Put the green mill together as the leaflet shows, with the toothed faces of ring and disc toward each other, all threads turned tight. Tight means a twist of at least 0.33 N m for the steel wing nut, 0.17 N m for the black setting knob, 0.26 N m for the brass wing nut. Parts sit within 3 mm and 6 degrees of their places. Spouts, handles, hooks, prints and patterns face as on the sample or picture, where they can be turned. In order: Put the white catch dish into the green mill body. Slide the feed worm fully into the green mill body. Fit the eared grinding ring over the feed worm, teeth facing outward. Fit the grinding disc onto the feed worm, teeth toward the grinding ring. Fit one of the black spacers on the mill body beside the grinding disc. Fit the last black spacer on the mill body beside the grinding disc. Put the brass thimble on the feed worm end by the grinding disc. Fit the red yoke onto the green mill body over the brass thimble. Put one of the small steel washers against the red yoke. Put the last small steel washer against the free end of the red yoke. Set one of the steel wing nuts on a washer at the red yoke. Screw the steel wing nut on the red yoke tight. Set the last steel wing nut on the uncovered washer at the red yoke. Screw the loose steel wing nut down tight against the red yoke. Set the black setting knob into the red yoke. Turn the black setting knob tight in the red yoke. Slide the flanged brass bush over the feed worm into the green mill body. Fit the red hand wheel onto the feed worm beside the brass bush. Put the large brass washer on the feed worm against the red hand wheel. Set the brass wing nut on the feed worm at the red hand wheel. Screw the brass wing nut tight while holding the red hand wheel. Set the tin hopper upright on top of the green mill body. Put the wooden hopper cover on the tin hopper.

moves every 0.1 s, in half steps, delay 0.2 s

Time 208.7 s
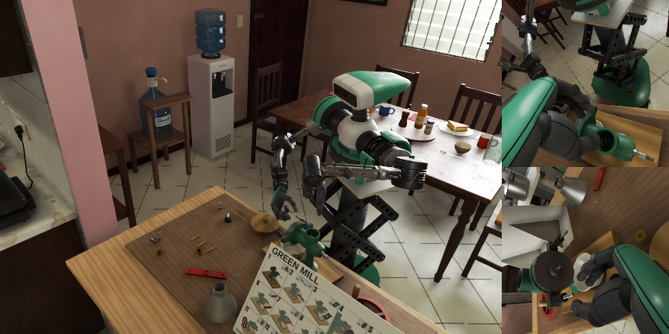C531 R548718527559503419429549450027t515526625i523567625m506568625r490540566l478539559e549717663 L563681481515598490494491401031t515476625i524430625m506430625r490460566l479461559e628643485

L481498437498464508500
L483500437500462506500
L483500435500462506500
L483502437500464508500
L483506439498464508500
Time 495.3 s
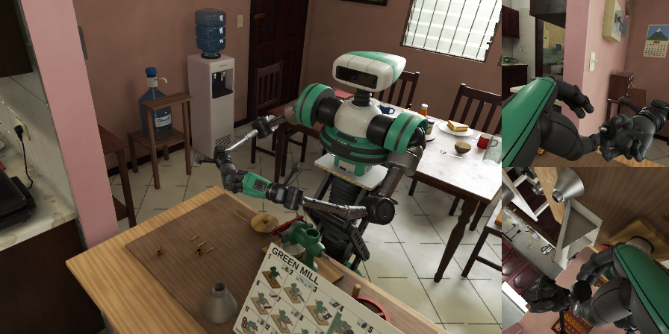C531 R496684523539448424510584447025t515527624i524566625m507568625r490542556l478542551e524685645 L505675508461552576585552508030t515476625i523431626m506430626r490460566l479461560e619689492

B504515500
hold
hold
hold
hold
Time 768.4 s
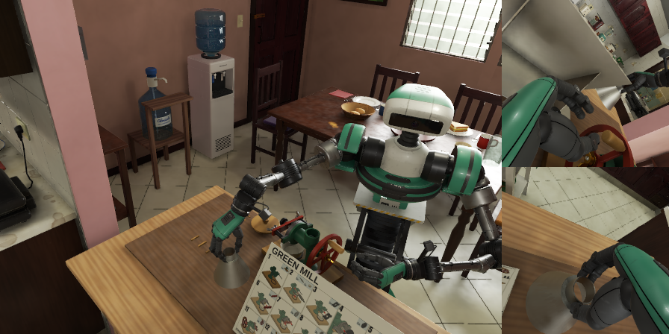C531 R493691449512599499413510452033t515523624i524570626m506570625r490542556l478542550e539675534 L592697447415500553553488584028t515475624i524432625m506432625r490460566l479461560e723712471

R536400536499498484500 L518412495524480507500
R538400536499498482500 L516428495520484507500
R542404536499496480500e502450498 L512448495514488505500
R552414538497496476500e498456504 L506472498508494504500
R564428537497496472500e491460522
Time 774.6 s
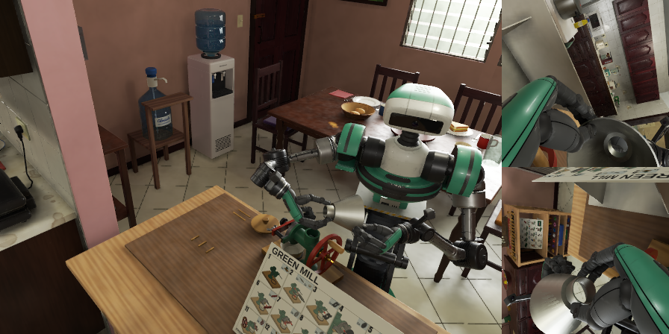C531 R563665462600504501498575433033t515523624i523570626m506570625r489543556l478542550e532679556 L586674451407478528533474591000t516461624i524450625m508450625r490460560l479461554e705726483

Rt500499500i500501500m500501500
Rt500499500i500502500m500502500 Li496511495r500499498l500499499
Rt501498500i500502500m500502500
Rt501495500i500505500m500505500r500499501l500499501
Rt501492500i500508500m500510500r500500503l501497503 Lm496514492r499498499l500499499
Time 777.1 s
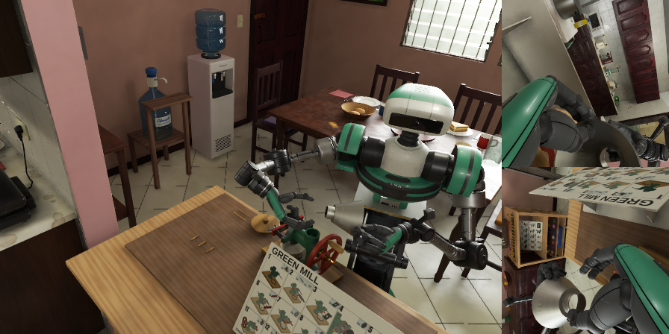C531 R551665462600504501498575433053t515513624i523581626m506581625r490540566l479539560e532677553 L586674451406478528533475591000t514460623i523450625m506447625r490457556l478458551e705726483

hold
R485500513500506500500 Lt508475489m499517490
R467500528500510500500
R444498545500516500500
R429498555500520502500
R419498564500524502500
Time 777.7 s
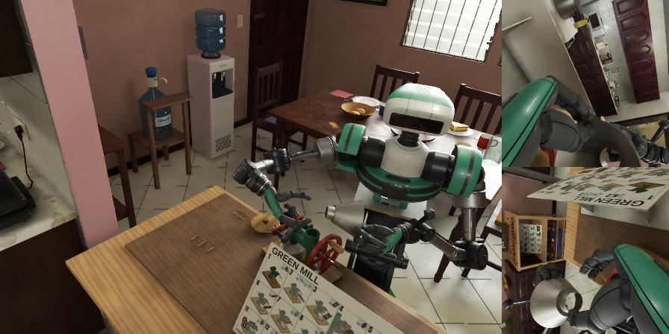C531 R544665467600503495494575434053t515513624i523581626m506581625r490540566l479539560e531677559 L586674451407478528533475591000t514460623i523450625m506448625r490457556l478458551e705726483

R419498566500526500500
R421498564500524500500
R425498560500522500500
R438498547500518500500
R456498534500514500500
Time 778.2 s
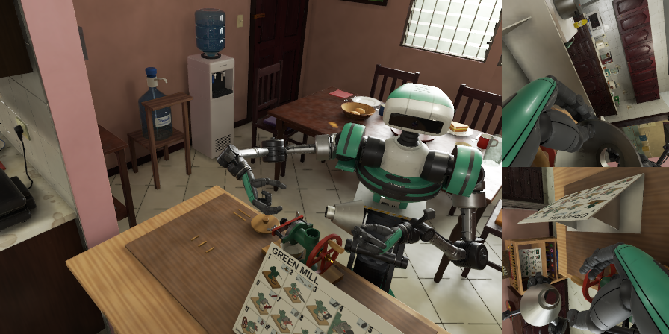C531 R523665482596504473479575437053t515513624i523581626m506581625r490540566l479539560e530674576 L586674451407478528533475591000t514460623i523450625m506448625r490457556l478458551e705726483

R477500519
R492500506
hold
Lt509475489
hold
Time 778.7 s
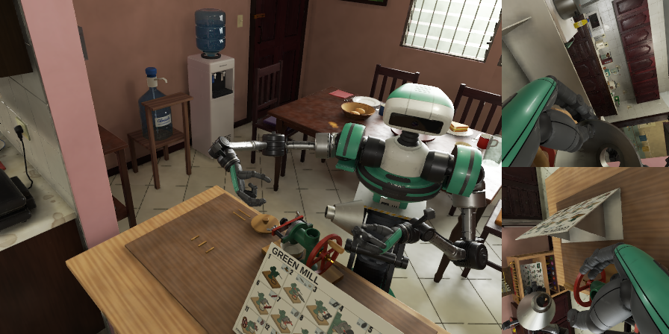C531 R517665486594504467476575438053t515513624i523581626m506581625r490540566l479539560e530672580 L586674451406478528533475591000t514460623i523450625m506448625r490457556l478458551e705726483

hold
R500494502 L500494502500500502500
R502480502e502492500 L500480502e483498523
R502462502498500502500e504482496 L502462502e472486539
R502448504e505474488 L502446504e466472544
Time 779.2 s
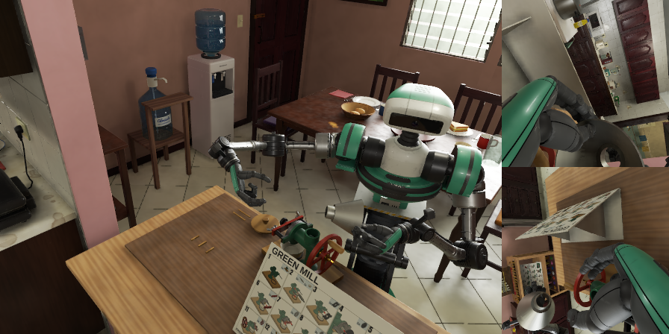C531 R517664486594504467476575438053t515513624i523581626m506581625r490540566l479539560e530672580 L586673451407478528533475591000t515460623i523450625m506448625r490457556l478458551e704726484

R502444504e505474482 L502442504500500500500e466466538
R500450500e505474482 L500450502e473464531
R500456498e505472486 L500456498e481462527
R500462498e505472488 L500460498e485460525
R500460498e507470488 L500460498e485460525
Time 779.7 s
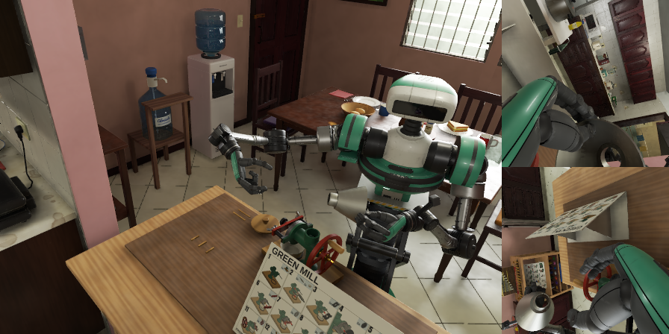C531 R517650487594504467475574438053t515513624i523581626m506581625r490540566l479539560e531665576 L586659452407478528533475591000t515460623i524450625m506448625r490457556l478458551e696718493

R500460500e507472484 L500460500e481460527
R500468500e507476486 L500468500502500500500e483462531
R500484498e507486488 L500484500e487474531
Re506498492 Le491490520
R500502498502500498500
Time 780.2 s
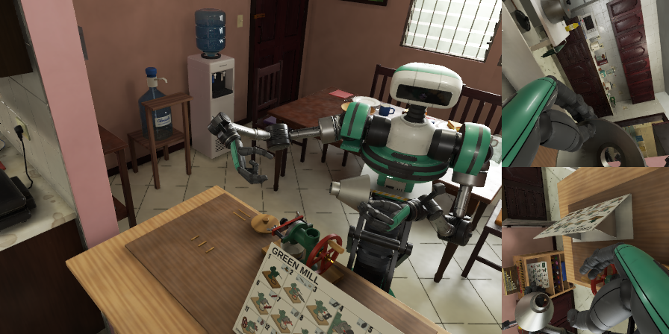C531 R517641487594504467475574437053t515513624i523581626m506581625r490540566l479539560e533658572 L586651451407478528533475591000t515460623i524450625m506448625r490457556l478458551e693708500

hold
R502498500500500500500
Lm499518489
L498498504504500496500
R500496502 L494504508505500486500e507490478
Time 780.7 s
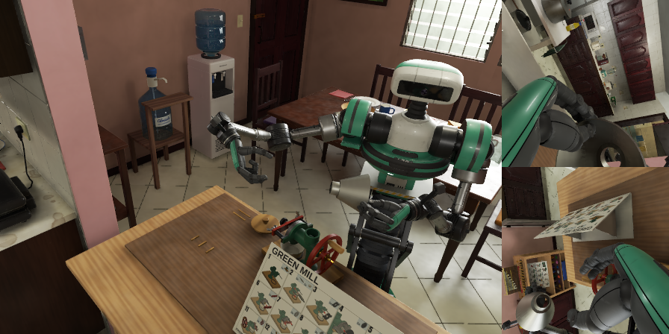C531 R517642486594504467476575438053t515513624i523581626m506581625r490540566l479539560e533659571 L586651451407478528533475591000t515460624i524450625m506448625r490457556l478458551e692708501

L491508512509502476500e512482457
L491512514511502469500e510474447
L489516517512502465500m499516490e505466440
L487516521512502463500e507454430
L487516519512502461500e506444424
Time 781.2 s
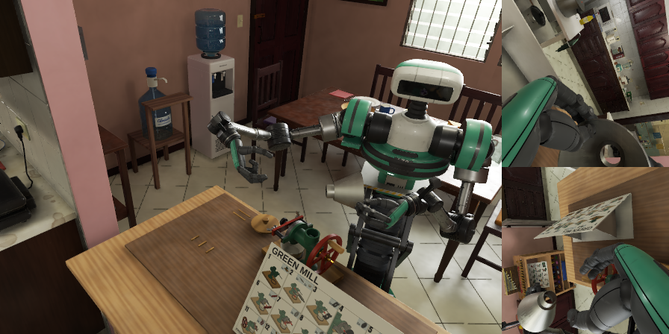C531 R517642486594504467475574438053t515513624i523581626m506581625r490540566l479539560e533659571 L584654454404493528528463589000t515461624i524450625m505449624r490457556l478458551e694703491

L487516519512502461500e501436426
L487516517514502461500e487438439
L487516519514502463500e474442453
L485514519512502463500e472438455
L485514519512502461500e474426453
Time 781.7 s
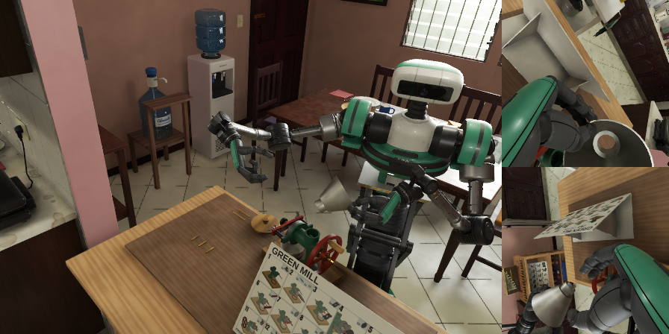C531 R517642486594504467475574438053t515513624i523581626m506581625r490540566l479539560e533659571 L580660458407522530514446583000t516461624i524450625m506450624r490457556l478458551e692689475

L485516519512502461500e476418455
L485516519512502463500e470422467
L485516517512502463500t507474487m498514492e463428478
L485516517512502463500e457432486
L483518519514502463500e454434492
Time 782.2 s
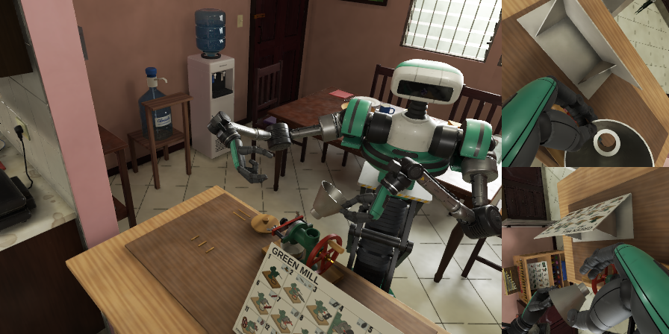C531 R517642486594504467475574438053t515513624i523581626m506581625r490540566l479539560e533658571 L576666463419548534494435576000t516462624i524450625m506450624r490457556l478458551e685670465

L483516519514502463500e454428496
L483516517512502461500e452424502
L485516517512504463500e450422508
L483518517512502463500e445432521
L483518515512502463500e441440531
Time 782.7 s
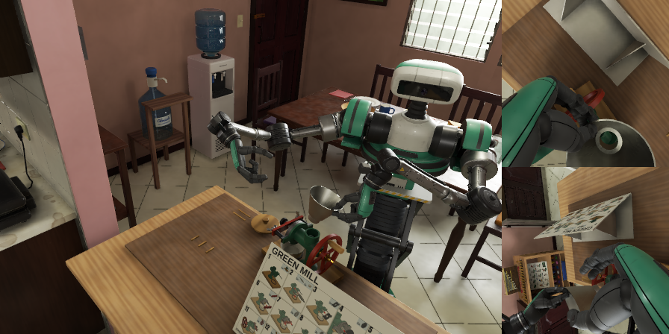C531 R517642486594504467475574438053t515513624i523581626m506581625r490540566l479539560e533659571 L572672469442569544471433568000t517462624i524450625m507449624r490457556l478458551e672651465

L485516517510502467500e440454537
L489514513509500474500e450462534
L492506508507500484500e465474526
R502500500 L498504502e484490511
Le498496500
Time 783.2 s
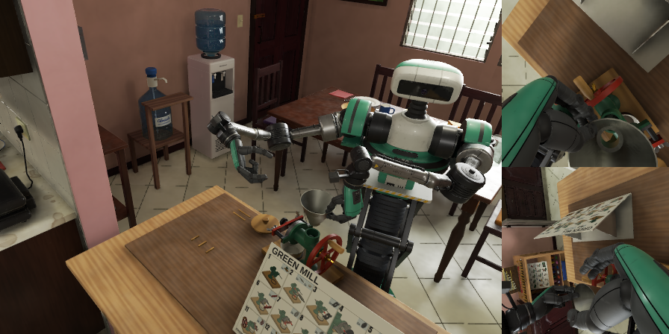C531 R517642486594504467476574438053t515513624i523581626m506581625r490540566l479539560e533659571 L569677472462577551454437562000t517462624i524449625m507450624r490457556l478458551e659640473

L502498498500500500500
hold
Lt505473488
hold
L502500502496500502500
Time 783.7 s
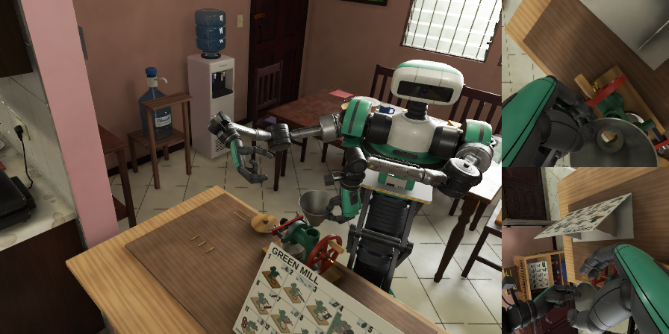C531 R517642486594504467475574438053t515513624i523581626m506581625r490540566l479539560e533659571 L569677472462577551454437562000t517462624i524449625m507450624r490457556l478458551e659639473

L504502500492500506500
L504506500488500509500e525490483
L504510502482500511500e529480481
L504518504484498511500e525478483
L504526502490498506500e521496487
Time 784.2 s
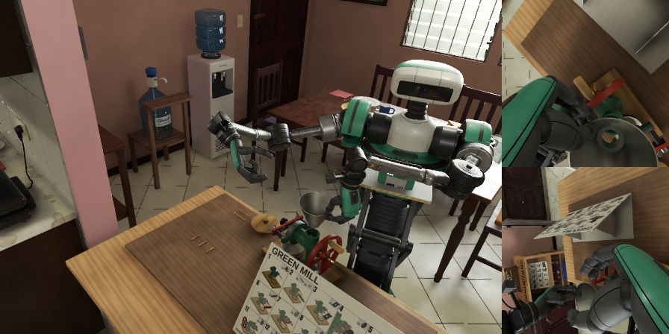C531 R517642486594504467476574438053t515513624i523581626m506581625r490540566l479539560e533659571 L569678472458580544457440568000t517462624i524449625m507450624r490457556l478458551e663637470

L504524500496500502500e510502494
hold
L500498500500500502500
hold
hold
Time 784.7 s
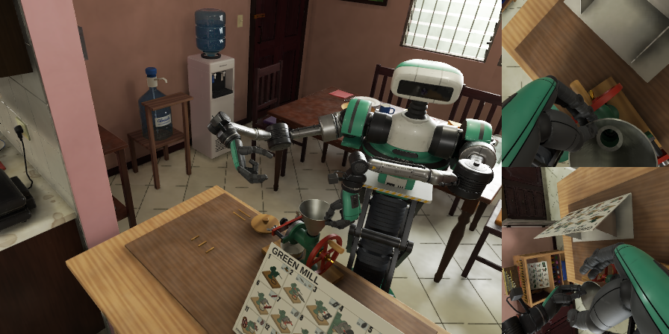C531 R517642486594504467476574438053t515513624i523581626m506581625r490540566l479539560e533658571 L570683472456581540458443571000t517462624i524449625m507450624r490457556l478458551e665636469

hold
hold
L498504500
L498510502502500498500t504473487i497510496m498514492
L498510502
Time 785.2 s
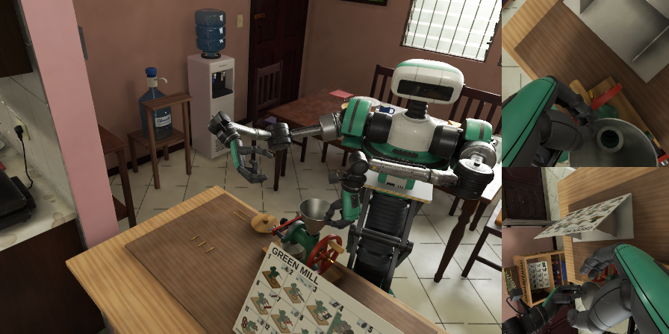C531 R517642486594504467475574438053t515513624i523581626m506581625r490540566l479539560e533658571 L570683472455580539458442570000t517462624i524449625m507450624r490457556l478458551e665637469

L500508502m498513493
L500506500m500510495
L502506500
L500504500m499511494
Li497511495m502508496
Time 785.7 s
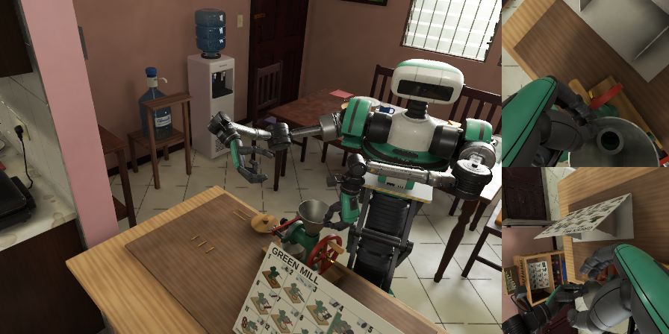C531 R517642486594504467475574438053t515513624i523581626m506581625r490540566l479539560e533658571 L570686472456581540458442570000t516461624i523449626m504450624r490457556l478458551e664638469

hold
hold
L500496502t504474487i498512494m499512493
L500490502
L500486500
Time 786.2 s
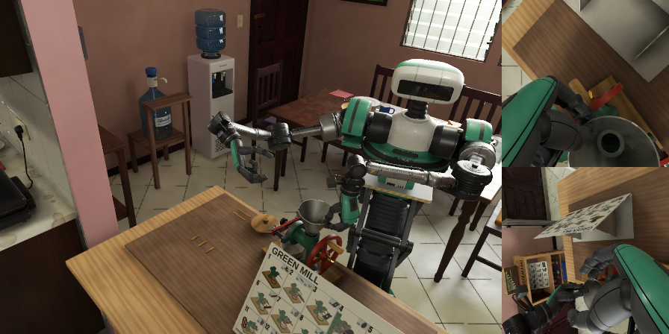C531 R517642486594504467475574438053t515513624i523581626m506581625r490540566l479539560e533658571 L570686472456581540458442570000t517461624i523448626m507450625r490457556l478458551e664638469

L500488500t504474488i497510496m503506497
L500492500m503504498
Lt503473487m502506497
Lt502474488i496512495m500512494
L502498500
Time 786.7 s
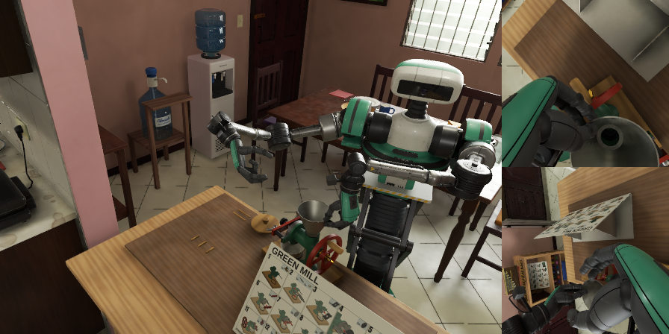C531 R517642486594504467475574438053t515513624i523581626m506581625r490540566l479539560e533658571 L569684472456581540458442570000t517461624i525448625m505449625r490457556l478458551e664637469

hold
L502498502502502500500m497514491
L502498502504506500500
L500500502
L500504500502502500500m500510495
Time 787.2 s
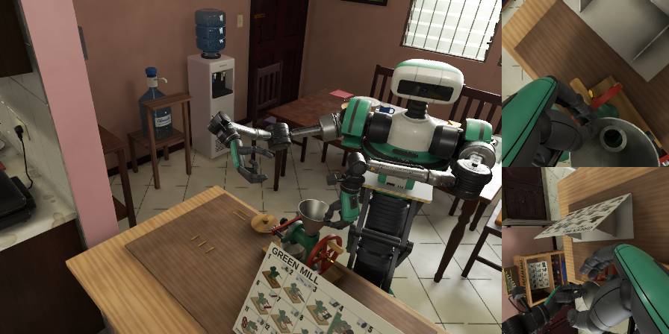C531 R517642486594504467475574438053t515513624i523581626m506581625r490540566l479539560e533658571 L569684473457580542459442570000t515461624i523449625m505450624r490457556l478458551e664637469

L500506500m501509496
L502506500
L502504500
Lm500510494
hold
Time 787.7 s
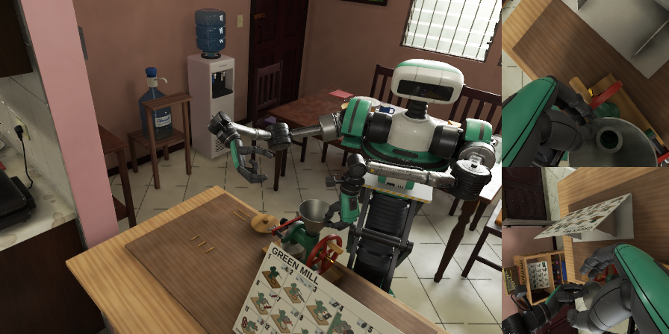C531 R517642486594504467475574438053t515513624i523581626m506581625r490540566l479539560e533658571 L570685473458580542459441570000t516461624i524448625m506450625r490457556l478458551e664638469

hold
hold
Lm499511494
L500496502
L500492502
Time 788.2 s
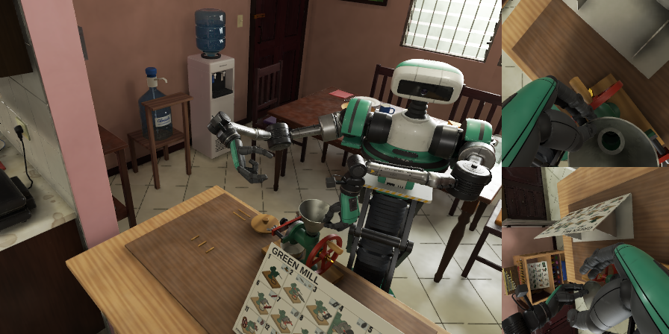C531 R517642486594504467475574438053t515513624i523581626m506581625r490540566l479539560e533658571 L569686473458580543459441570000t516461624i524449625m506450625r490457556l478458551e664638469

L500488500t502474487m496514492
L500488500
L502490500
hold
L502496500i497510496m498513493
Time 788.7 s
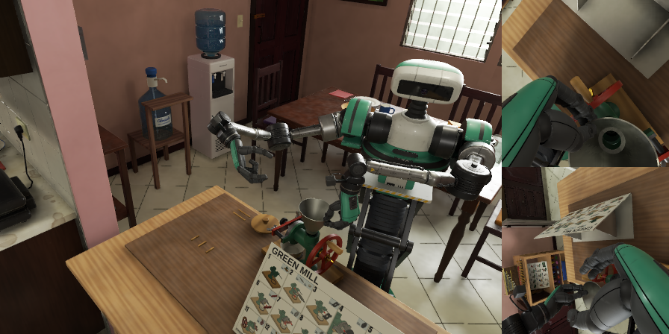C531 R517642486594504467476574438053t515513624i523581626m506581625r490540566l479539560e533658571 L569684473458580542459442570000t516461624i524449625m507450625r490457556l478458551e664637469

hold
Lm499511494
L500498498498498500500i498512495m502507497
L500498496494496496500
L500500496494496496500m501509495
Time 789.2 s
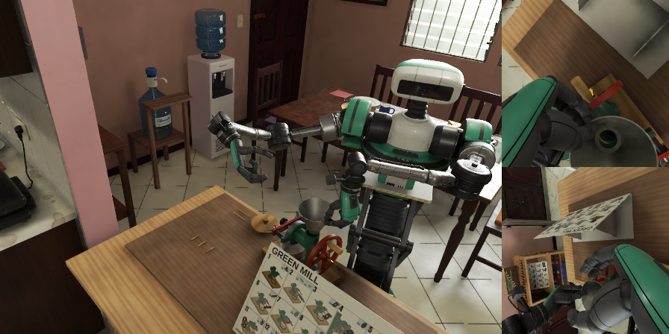C531 R517642486594504467475574438053t515513624i523581626m506581625r490540566l479539560e533658571 L569683473458580542459442570000t515461624i523448626m505450625r490457556l478458551e664637470

L500504498496496496500i497510496m499512494
L500506500498498498500m499513493
L502508500m500511494
L502508500i497511495m504505497
Lt503474488m502506497
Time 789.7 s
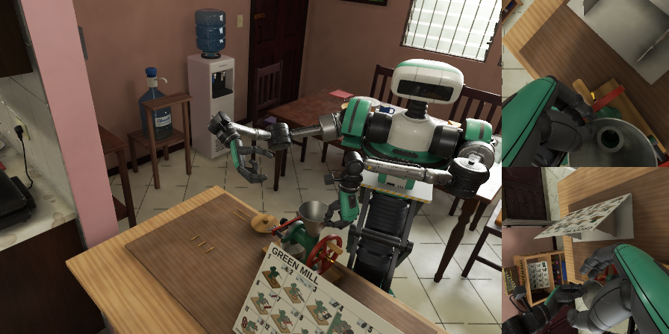C531 R517642486594504467475574438053t515513624i523581626m506581625r490540566l479539560e533658571 L569685472459583538456446572000t515461624i523449626m503451625r490457556l478458551e662637471

Lm499511494
hold
hold
Lt502474488m496514492
hold
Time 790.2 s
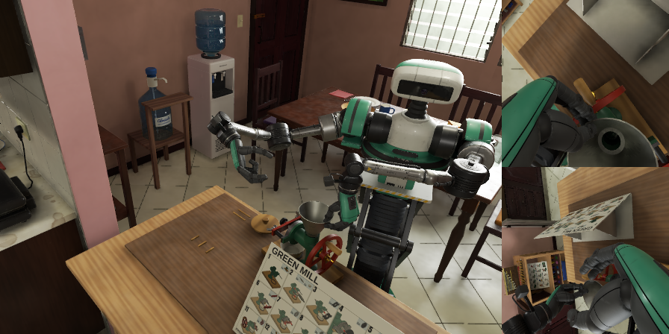C531 R517642486594504467475574438053t515513624i523581626m506581625r490540566l479539560e533658571 L569686472459583538456446571000t516461624i523449625m509449625r490457556l478458551e662637471

L500502500
L500510502m498513493
L502518502
L502518500
L502514498m499511494
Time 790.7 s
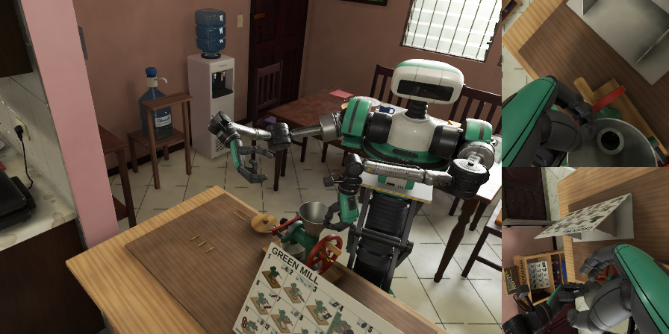C531 R517642486594504467475574438053t515513624i523581626m506581625r490540566l479539560e533658571 L569687472459583538456446571000t515461624i523449625m506450625r490457556l478458551e662638470

hold
hold
Lm502508496
hold
L500498502t502486495i499506498m501504498
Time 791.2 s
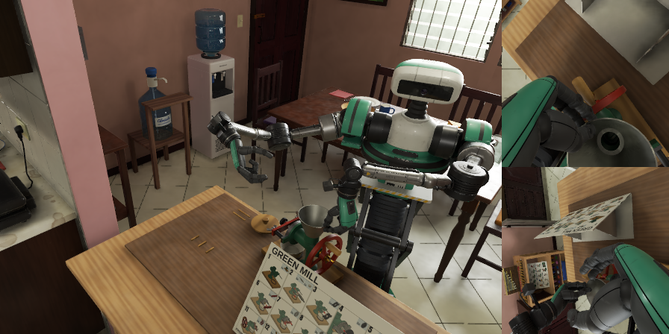C531 R517642486594504467475574438053t515513624i523581626m506581625r490540566l479539560e533658571 L569690472459583538456446571000t514461623i523449625m503450625r490457556l478458551e663639470

Lt499500500i499500500m498501500
Lt500501500i500499500m497500500
Lt500501500i500498500m498499500
Lt500501499m499498499
Lt500502500i500497500m499497500
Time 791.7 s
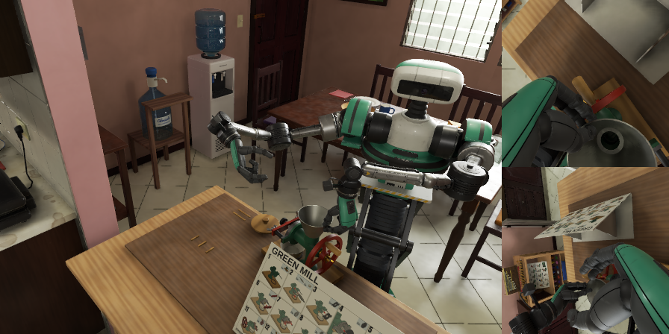C531 R517642486594504467475574438053t515513624i523581626m506581625r490540566l479539560e533658571 L569690472459583538456446571001t514464624i523447626m502448626r490457556l478458551e663639470

Lt500508500i500490500m501489500r500502503l500500502
L502500500t501508501i500489500m501488500r500502506l501502505
Lt501505500m503491500r500502506l500501503
Lt501502500i501496500r500500502l501502505
Lm503499500r500500502
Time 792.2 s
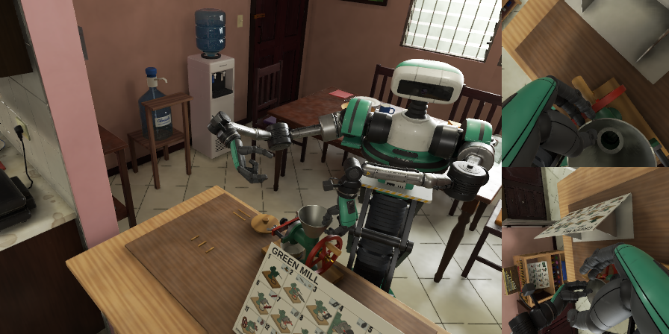C531 R517642486594504467475574438053t515513624i523581626m506581625r490540566l479539560e533658571 L569690472459583538456446571019t514471624i523437626m503437625r490460560l478460554e663639470

Lr500500502
Lr500501503l500500502
Lr500500502
Lr500500502
hold
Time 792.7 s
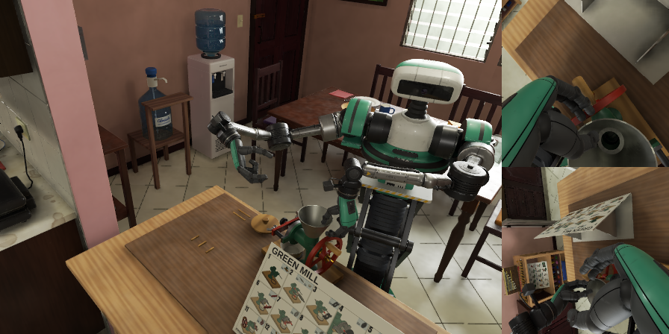C531 R517642486594504467475574438053t515513624i523581626m506581625r490540566l479539560e533658571 L569690472459583538456446571022t515472624i524435626m506435625r490460565l478461559e663639470

hold
R503514512498496508500t500505500i500495500m500495500 L502488498
R503532524499492518500 L506474496
R504548536497488528500t500503500i500499500m500499500 L510462494
R504556544496486532500t501513498i500494499m500494499r500500498l500500498 L510456492e510476496
R506562548496484534500t500503500i500497500m500498500r500500501l499500500 L510458492e508470498
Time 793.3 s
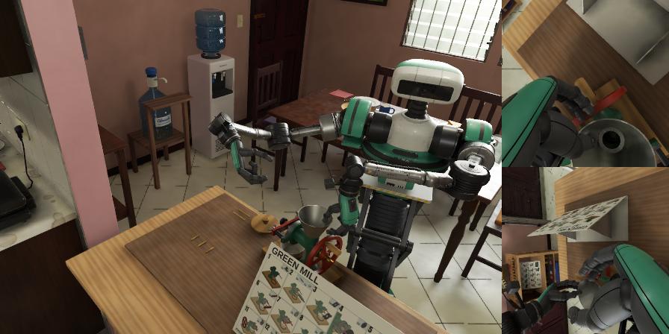C531 R517648490595514472470571436045t515517624i523577626m506577625r490540566l479539560e533659576 L570685471459583538456446571022t515472624i524435626m506435625r490460566l478461559e664638470

R508564548496482536500t500510498i500494499m500494498r500500499l500500499 L508468494e504474500
R506558546496482536500t499494500i500503500m500502500r500500501l500500501 L504478496e502478502
R508566546498482536500e511496560
R508562546496482536500t500493501
R510568544498482534500
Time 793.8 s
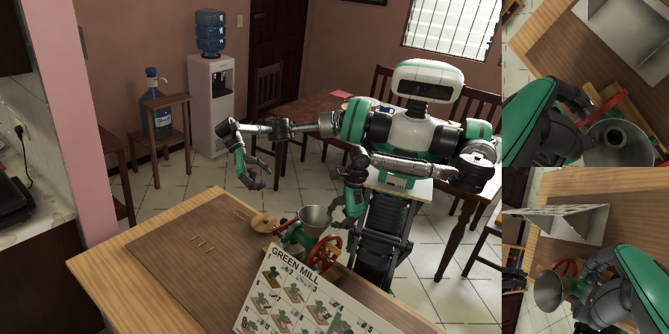C531 R518668505588546485459555427041t515519624i523576625m506576625r490540566l478539559e535658592 L572679470459583538456446571022t515472624i524435626m506435625r490460566l478461559e665632470

R508562546496484534500
R508566548496484534500
R508566550496482536500
R510564548498482536500
R510566548498484534500
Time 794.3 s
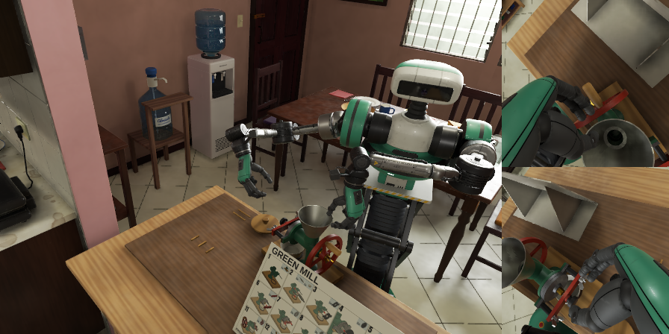C531 R520686517570571494455538419044t515518624i523576625m506576625r490540566l478539560e543671602 L572679470459583538456446571022t515472624i524435626m506435625r490460566l478461559e665633469

R510566548496484534500
R510564548496482536500e554540542
R510564548496482536500
R510566548498482534500
R510568548496482534500
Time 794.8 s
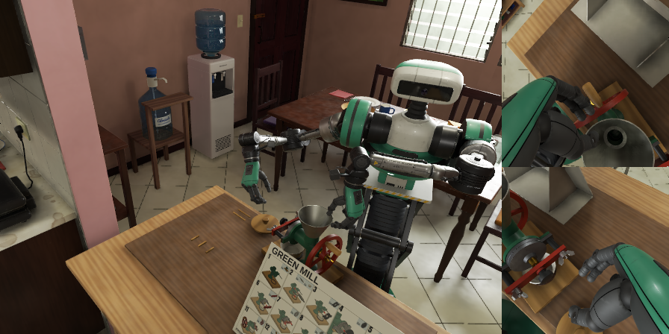C531 R521704530544590500458520412044t515518624i523576625m506576625r490540566l478539560e556683612 L572679470459583538456446571022t515472624i524435626m506435625r490460566l478461559e665633469

R510566548496482534500
R510566548496484534500
R510566548496484534500
R512566547496484534500
R510558542497486530500
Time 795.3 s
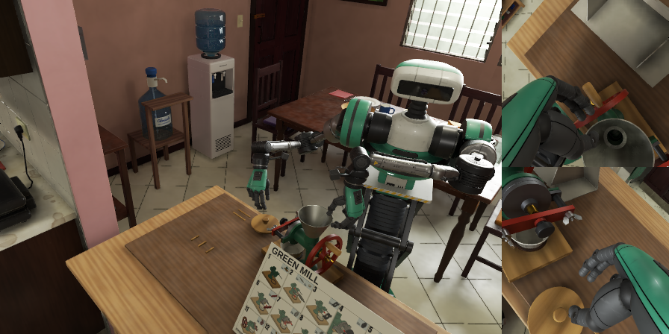C531 R522720541517598500466506406044t515518624i523576625m506576625r490540566l478539560e576691622 L572679470459583538456446571022t515472624i524435626m506435625r490460566l478461559e665633469

R507546532497488524500
R503526518499494514500
hold
hold
hold
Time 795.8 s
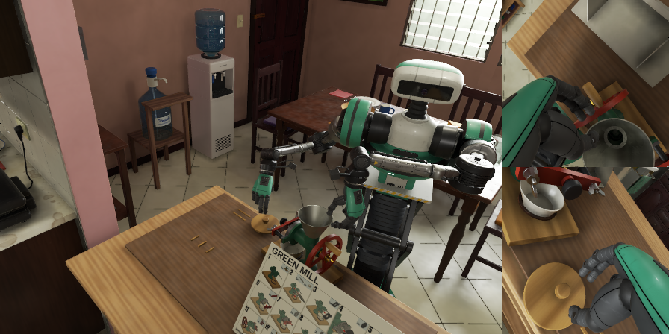C531 R523730548499600499473499404044t515518624i523576625m506576625r490540566l478539560e589693627 L572679470459583538456446571022t515472624i524435626m506435625r490460566l478461559e665633469

hold
R504514496
R508530492
R507548488
R508556490
